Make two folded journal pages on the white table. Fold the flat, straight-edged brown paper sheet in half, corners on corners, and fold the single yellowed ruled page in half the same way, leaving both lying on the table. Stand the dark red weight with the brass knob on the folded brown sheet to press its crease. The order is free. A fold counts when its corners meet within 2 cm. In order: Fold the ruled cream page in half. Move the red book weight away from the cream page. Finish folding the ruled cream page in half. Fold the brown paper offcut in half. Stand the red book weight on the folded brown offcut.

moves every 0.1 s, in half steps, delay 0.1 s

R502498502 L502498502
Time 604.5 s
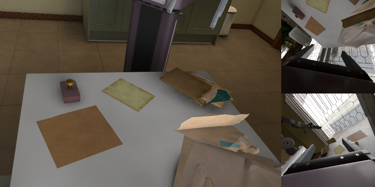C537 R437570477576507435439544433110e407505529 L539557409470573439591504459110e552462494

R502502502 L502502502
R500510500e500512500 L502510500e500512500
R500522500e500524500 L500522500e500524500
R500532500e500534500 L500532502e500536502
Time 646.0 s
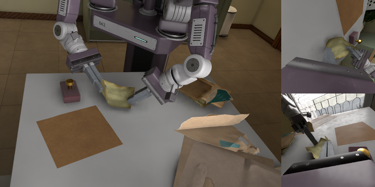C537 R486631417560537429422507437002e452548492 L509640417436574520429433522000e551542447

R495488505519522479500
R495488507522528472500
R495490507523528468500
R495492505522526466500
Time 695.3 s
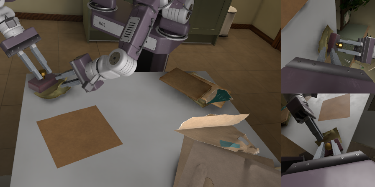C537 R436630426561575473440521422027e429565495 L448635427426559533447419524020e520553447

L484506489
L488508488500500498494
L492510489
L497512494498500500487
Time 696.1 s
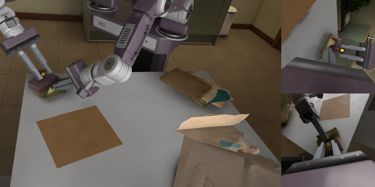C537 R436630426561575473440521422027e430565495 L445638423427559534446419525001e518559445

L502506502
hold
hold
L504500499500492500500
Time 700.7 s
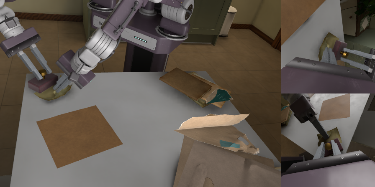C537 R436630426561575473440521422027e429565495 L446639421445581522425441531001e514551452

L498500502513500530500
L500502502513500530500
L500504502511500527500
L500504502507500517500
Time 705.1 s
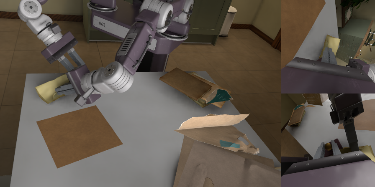C537 R469630430568571481453522414027e444550494 L449637417430559541449419530001e520570442

hold
L502502498498506500500
L505504495498510500500
L505508495500508500500
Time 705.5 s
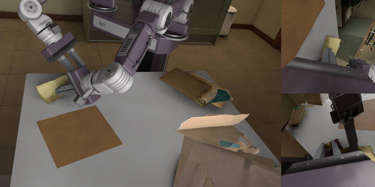C537 R469630430568571481453522414027e444550494 L449637417431559543450419532001e520571441

L502510498500506502500
L500508500
L500506502500500500500
hold
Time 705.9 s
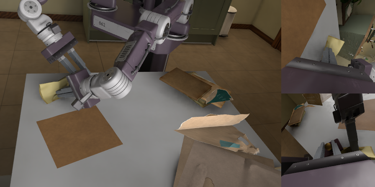C537 R469630430568571481453522414027e444550494 L450639416433558545452419533001e520579440

hold
R503496506
R508488509502500502500
R519482517503504504500
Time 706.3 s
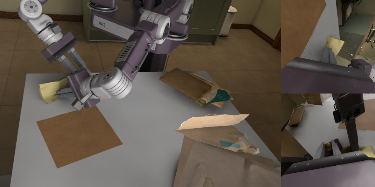C537 R469630431568571481453522414027e444549494 L450639416432558545452419533001e520579440

R524474524501508506500
R521460525503512506500
R507448519503516506500
R488446500503516504500
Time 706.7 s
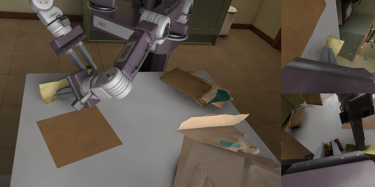C537 R474625435563574477446521419027e448540499 L450639416432558546452419533001e520579440

R470454481500512500500
R459476464500508498500
R459498460500508498500
R473512470
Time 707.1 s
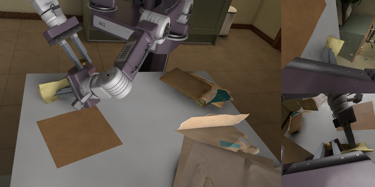C537 R467619430560575473439522424027e448537501 L450639416432558545452419533001e520579440

R485516484498502500500
R486510500
R480500512
R475496519500502500500
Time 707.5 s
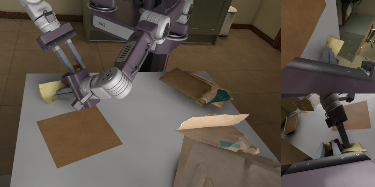C537 R464623427560575472438521425027e445542498 L450639416432558546452419533001e520579440

R471494519500504500500
R469494518500506500500
R472494515500508500500
R484496511
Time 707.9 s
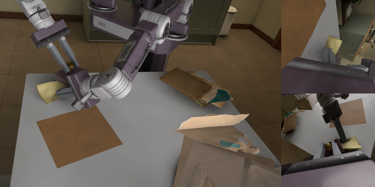C537 R457623430559575470435521427027e443541501 L450639416433558545452419533001e520579440

hold
hold
hold
hold
R490496500500502500500
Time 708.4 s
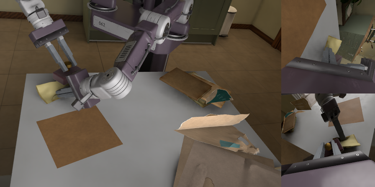C537 R456623431558575469434521428027e442540502 L450639416433558545452419533001e520579440

R481498497500504500500
R474500490500508500500
R469502485500508500500
R464502480500508500500
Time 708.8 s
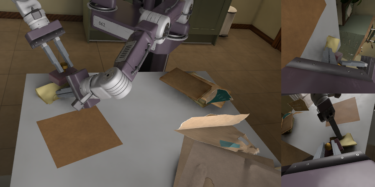C537 R452624429557575467431521430027e440541501 L450639416432558545452419533001e520579440

R464506480500506500500
R467510483
R474512488
R481514495
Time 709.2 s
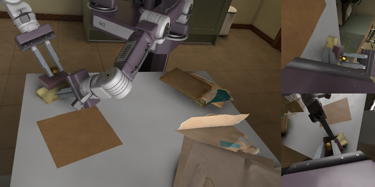C537 R445627425556575465429521433027e437547499 L450639416432558545452419533001e520579440

R486514500
R490516504
R492512503
R496510503
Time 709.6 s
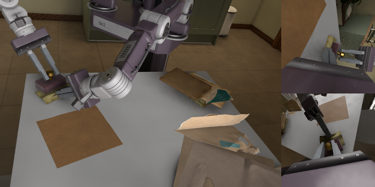C537 R442630425556575465429521432027e434552498 L450639416432558545452419533001e520579440

R498508502
R498510502
hold
hold
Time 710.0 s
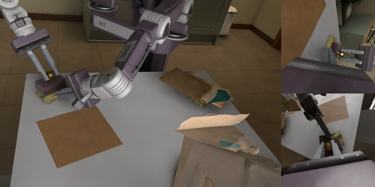C537 R442630425556575465429521433027e434552498 L450639416432558545452419533001e520579440

L499496504500502498510
L499488506500502498517
L501482504500500498500
L504488499500498498504
